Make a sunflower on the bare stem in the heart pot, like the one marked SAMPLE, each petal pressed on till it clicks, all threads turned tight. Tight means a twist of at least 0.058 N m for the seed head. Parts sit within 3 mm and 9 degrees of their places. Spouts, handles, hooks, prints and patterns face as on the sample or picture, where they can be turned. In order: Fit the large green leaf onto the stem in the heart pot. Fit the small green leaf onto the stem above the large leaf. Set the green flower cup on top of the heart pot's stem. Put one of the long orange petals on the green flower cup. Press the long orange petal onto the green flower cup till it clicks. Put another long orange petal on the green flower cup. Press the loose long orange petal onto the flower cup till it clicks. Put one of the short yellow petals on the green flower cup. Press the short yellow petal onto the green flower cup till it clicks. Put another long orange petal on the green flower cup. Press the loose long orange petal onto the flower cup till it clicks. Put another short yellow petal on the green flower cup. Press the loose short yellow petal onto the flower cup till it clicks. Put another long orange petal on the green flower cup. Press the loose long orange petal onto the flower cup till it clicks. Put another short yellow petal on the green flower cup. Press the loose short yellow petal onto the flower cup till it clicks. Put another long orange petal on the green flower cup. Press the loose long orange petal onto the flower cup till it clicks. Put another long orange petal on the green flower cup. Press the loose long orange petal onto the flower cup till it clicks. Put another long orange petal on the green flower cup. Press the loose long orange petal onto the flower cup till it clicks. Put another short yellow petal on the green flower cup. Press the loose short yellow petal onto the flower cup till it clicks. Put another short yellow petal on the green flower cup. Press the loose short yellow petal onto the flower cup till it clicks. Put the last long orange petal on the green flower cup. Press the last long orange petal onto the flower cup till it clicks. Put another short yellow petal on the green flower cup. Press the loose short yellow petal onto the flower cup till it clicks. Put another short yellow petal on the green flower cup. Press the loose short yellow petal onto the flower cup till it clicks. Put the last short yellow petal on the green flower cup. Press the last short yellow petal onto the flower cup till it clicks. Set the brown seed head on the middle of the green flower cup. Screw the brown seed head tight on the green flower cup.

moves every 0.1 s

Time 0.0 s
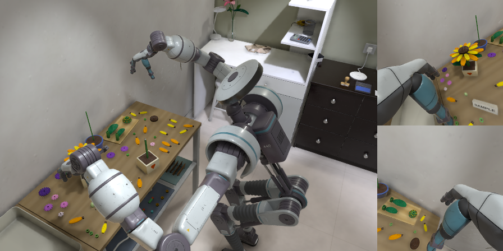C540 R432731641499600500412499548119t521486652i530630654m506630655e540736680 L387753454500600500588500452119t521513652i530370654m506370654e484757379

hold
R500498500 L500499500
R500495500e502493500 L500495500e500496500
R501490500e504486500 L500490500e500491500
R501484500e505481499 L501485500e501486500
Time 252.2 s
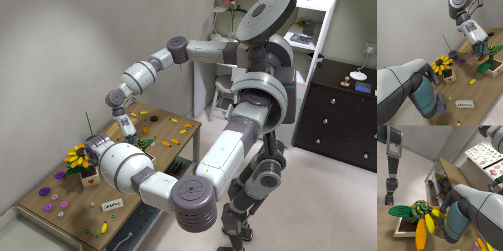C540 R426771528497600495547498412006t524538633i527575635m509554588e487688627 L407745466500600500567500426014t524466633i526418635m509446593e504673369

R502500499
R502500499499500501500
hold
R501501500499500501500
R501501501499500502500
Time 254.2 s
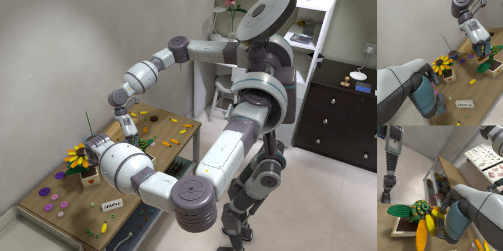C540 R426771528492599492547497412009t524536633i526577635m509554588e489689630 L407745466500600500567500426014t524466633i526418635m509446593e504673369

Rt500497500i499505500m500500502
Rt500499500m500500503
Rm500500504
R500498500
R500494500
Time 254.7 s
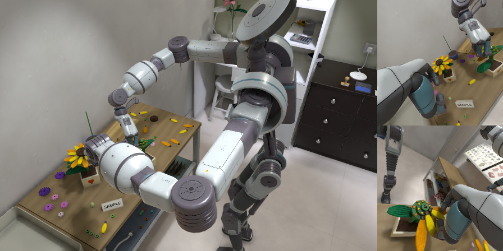C540 R426770528492599492547497412013t524534633i526582635m509554592e489689630 L407746466500600500567500426014t524466633i526418635m509446593e504673369

R501490502
R502488505502500500500
R505490511506498499500
R507495517510497499500
R507499519511497499500
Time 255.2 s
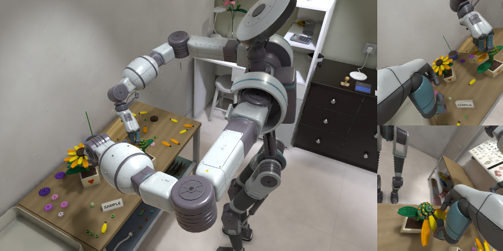C540 R429766534493600502549505413013t524534633i526582635m509554592e489682632 L407745466500600500567500426014t524466633i526418635m509446593e504673369

R506502516510497499500
R505504511507498499500
R503507505504499499500
R501508501
R501509499
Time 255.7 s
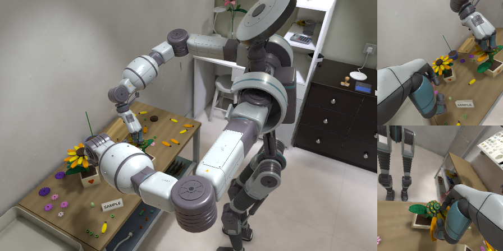C540 R430769538494599510551512415013t524534633i526582635m509554592e488679631 L407745466500600500567500426014t524466633i526418635m509446593e504673369

R501508499
R500509499
R500508500
Ri499503503
R499507502i499504504
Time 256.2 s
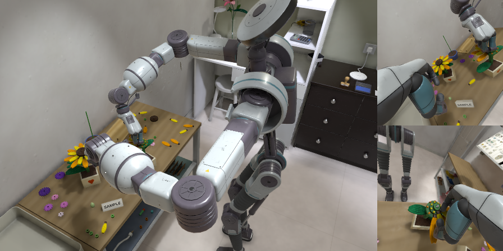C540 R431770537494599510551511415012t524534633i526579633m509554592e488680630 L407746466500600500567500426014t524466633i526418635m509446593e504673369

Ri499505504
Ri499506505
Ri498507505
R500505502
R500501501i498508505e499494500
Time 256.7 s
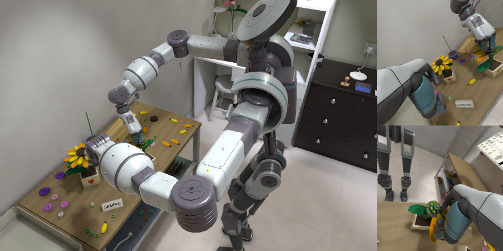C540 R431770537494599510551511415012t524534633i526580634m509554592e488680630 L407746466500600500567500426014t524466633i526418635m509446593e504673369

R499493501
R499483500
R500478500
R501481500i501497498
R501489500i501495497
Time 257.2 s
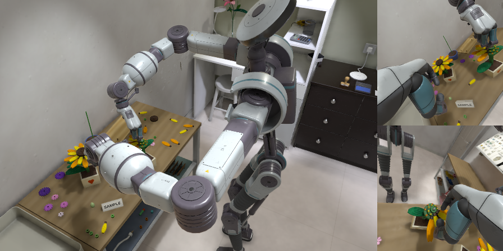C540 R431762537493599510551512415015t524534633i525585637m509554592e488675631 L407745466500600500567500426014t524466633i526418635m509446593e504673369

hold
R499500500
hold
hold
hold
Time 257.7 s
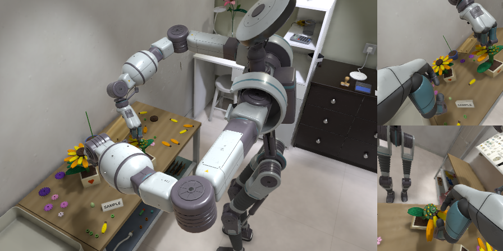C540 R431761537494599511551512415013t524534633i526582635m509554592e488674631 L407745466500600500567500426014t524466633i526418635m509446593e504673369

R501496502
R503493505500501500500
R510493513499503499500
R517497522499504499500
R524504533498506499500
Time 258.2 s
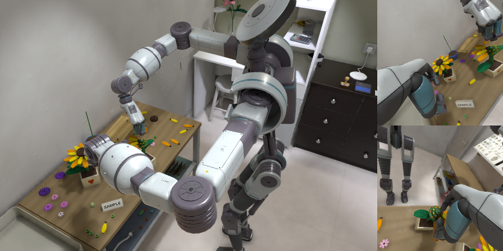C540 R436759544495599510548511413013t524534633i526582635m509554592e492672638 L407746466500600500567500426014t524466633i526418635m509446593e504673369

R529510539498507499500
R531517541498507499500
R530519540498507499500
R530521539498507499500
R530522539498507498500e536507535
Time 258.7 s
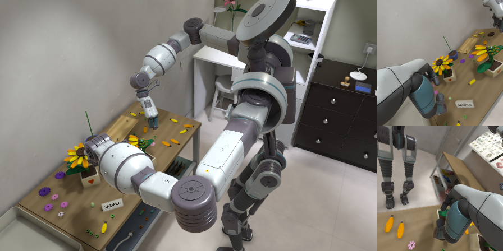C540 R452768565497600507536507407013t524534633i526582635m509554592e510675660 L407745466500600500567500426014t524466633i526418635m509446593e504673369

R530523539499507498500
R529523539498507499500
R530525538498507499500
R530525538498507499500
R529525538499507499500
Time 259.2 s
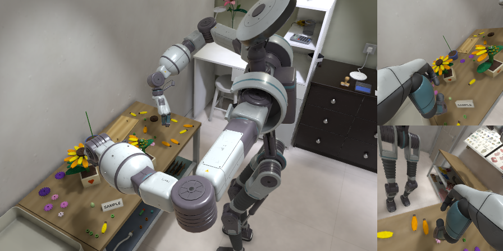C540 R468781586499600504523504403013t524534633i526582635m509554592e531680677 L407745466500600500567500426014t524466633i526418635m509446593e504673369

R529526538499507499500
R528527537498507499500
R528526537498507500500e541508518
R528527537498507500500e541507516
R528528537498507500500e540508513
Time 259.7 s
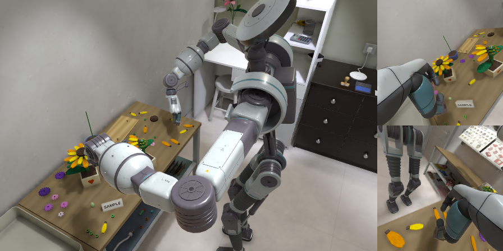C540 R483795606500600500510500401013t524534633i526582635m509554592e553686687 L407745466500600500567500426014t524466633i526418635m509446593e504673369

R527529536498507499500
R526528534499507499500
R523526529499506500500
R518522524499505500500
R511517516499504500500
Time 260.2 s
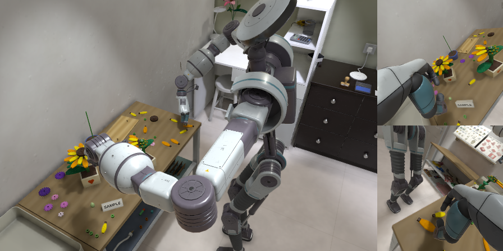C540 R495809621500600497499497400013t524534633i526582635m509554592e571690691 L407745466500600500567500426014t524466633i526418635m509446593e504673369

R506511508
R502506503
hold
hold
hold
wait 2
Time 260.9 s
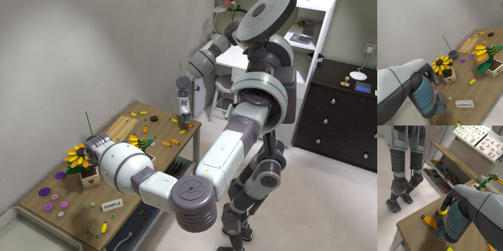C540 R496811623500600497498497400013t524534633i526582635m509554592e572692691 L407745466500600500567500426014t524466633i526418635m509446593e504673369

hold
R501503501500501500500t500497500i500502500
R501508503500502500500
R502515506500503500500t500498500
R502519507500504500500
R501518506
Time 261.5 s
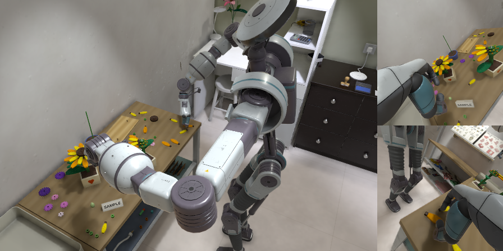C540 R497816625500600497494497400017t524532633i526584635m509554592e573694691 L407745466500600500567500426014t524466633i526418635m509446593e504673369

R500514503
R500511501
R500509500
R500506500500501500500
R501505500i499502501
